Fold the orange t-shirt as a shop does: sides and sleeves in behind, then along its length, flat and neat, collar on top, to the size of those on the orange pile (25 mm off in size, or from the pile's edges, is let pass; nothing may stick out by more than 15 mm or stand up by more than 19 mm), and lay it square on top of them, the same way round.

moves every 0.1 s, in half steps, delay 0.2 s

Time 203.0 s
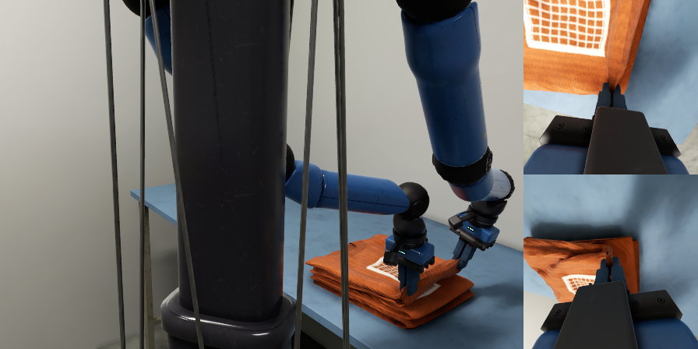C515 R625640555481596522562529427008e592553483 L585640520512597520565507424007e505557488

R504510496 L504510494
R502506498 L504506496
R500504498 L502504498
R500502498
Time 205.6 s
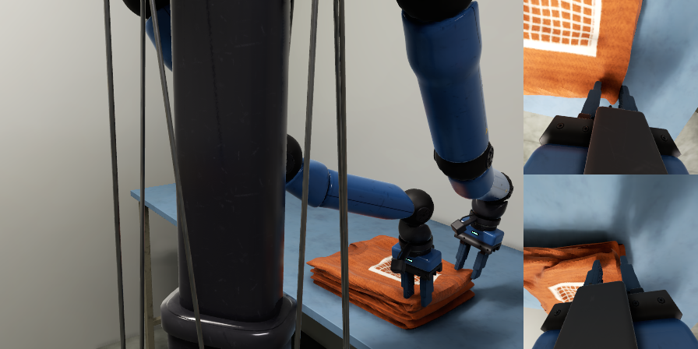C515 R630642550490599512565516425034e593552485 L590642516517597514565500424034e508555488

R507498490494500494500 L509498490494500494500
R505498490494500496500 L507498490494500494500
R506498492496500496500 L506498492
R504498496 L502500496498500498500
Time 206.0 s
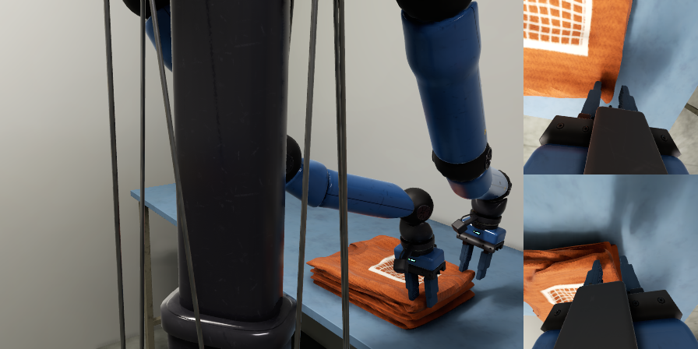C515 R632642548494600507565509425034e592552485 L592642513521597510565493425034e507556488

R502498498498500498500
L500500498
hold
hold
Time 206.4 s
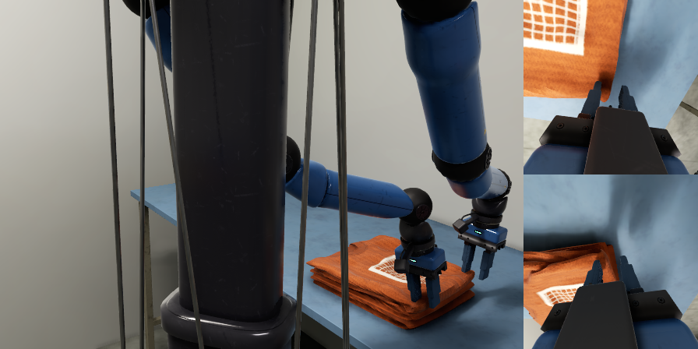C515 R633641547496600505565506424034e592552485 L593642513523597508565491425034e507556488

hold
R500506500 L500506500
R498514500 L498512500
R498520500502500502500 L498514502
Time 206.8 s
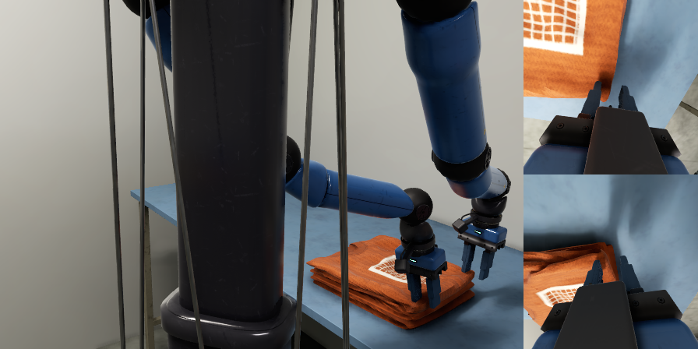C515 R633642547496600505565506424034e592552485 L593642512523597508565491425034e508556488

R498516502504500502500 L496510506
R498492502504500502500 L494490508498500498500
R498466500504500504500 L491468510
R496454500504500504500 L485458513498500504500
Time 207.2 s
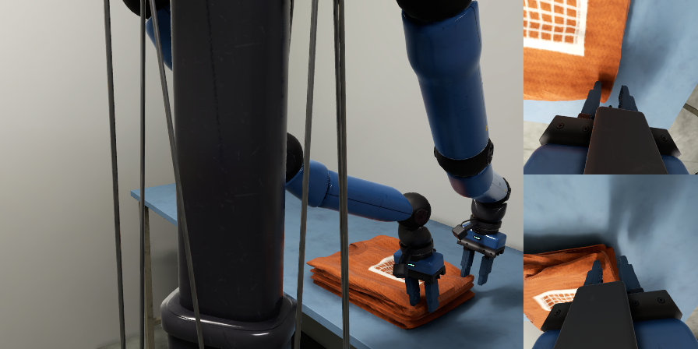C515 R633644548495600507565509425034e593551485 L592643513523597508565490425034e507556489

R494456504 L483460515498500508500
R493462510502500502500 L479464517499500510500
R491466514502500504500 L477466521499502510500
R491466516 L477468525499502510500
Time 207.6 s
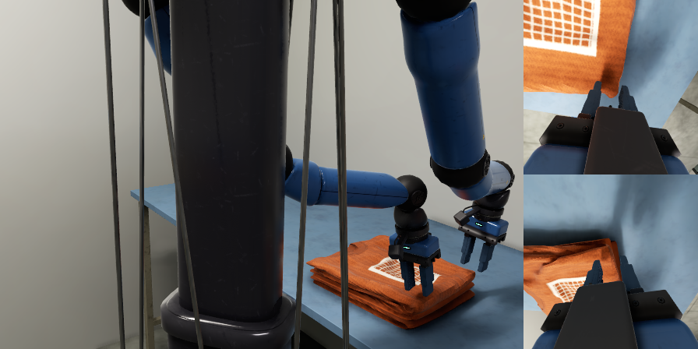C515 R631634549493599509565512425034e590555481 L588634517518598506566493425034e503558490

R489466517502500502500 L477468525499500510500
R487466517 L475466525500500508500
R487466517 L475466525500500508500
R489466517502500502500 L475468523498500508500
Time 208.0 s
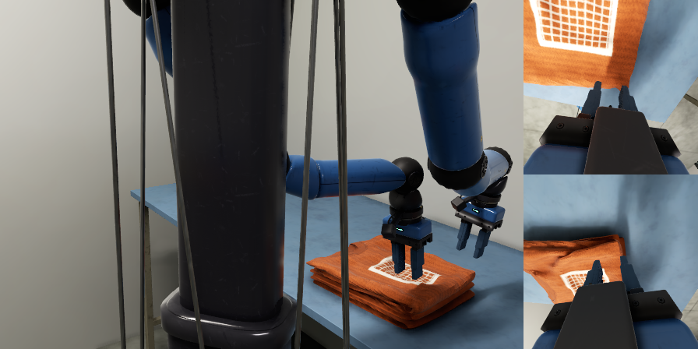C515 R629627553491599510565514425034e589555482 L583627523512599505565496424034e501559491

R489468517 L475468525498500506500
R489470519 L475470525500500506500
R487468519 L475470525500500506500
R487468517502500502500 L475468525500500506500
